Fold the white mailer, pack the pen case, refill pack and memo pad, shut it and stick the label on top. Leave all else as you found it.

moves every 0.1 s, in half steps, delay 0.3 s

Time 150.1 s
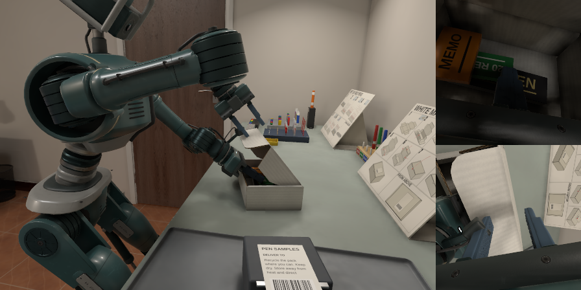C516 R527544445562579502579438503046e499497368 L535582440582557502502500400000e477570511

L496490501
L497490499
hold
hold
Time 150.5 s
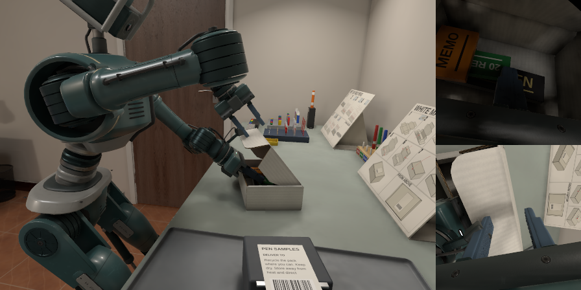C516 R527544445562579502579438503046e499497368 L534581440582557502502500400000e478570510

hold
L502502521
L504504541
L503510539e492496542
L501514523
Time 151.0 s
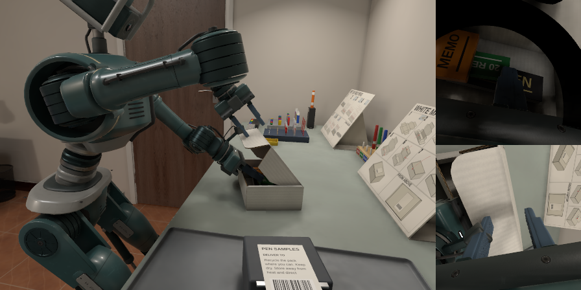C516 R527544445562579502579438503046e499497368 L534580440582557501502500400000e477570511

L502510511
L501506502
L501506494
L500506490
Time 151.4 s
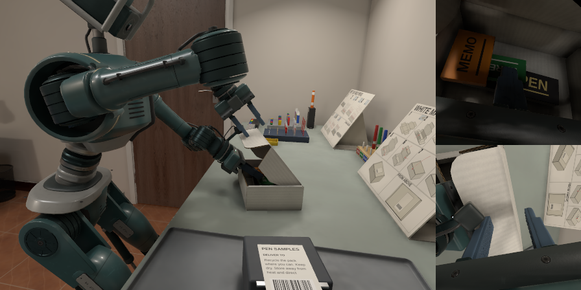C516 R527544445562579502579438503046e499497368 L535582447582557501502500400000e476570518

L499506488
L501506487
L501506487
L501506487
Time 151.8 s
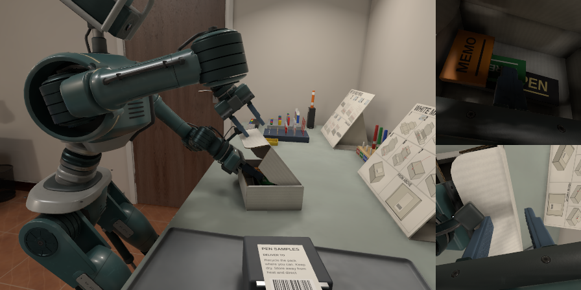C516 R527544445562579502579438503046e499497368 L535582446582557501502500400000e476570516

L501506487
L500506486
L498506487
L499506488
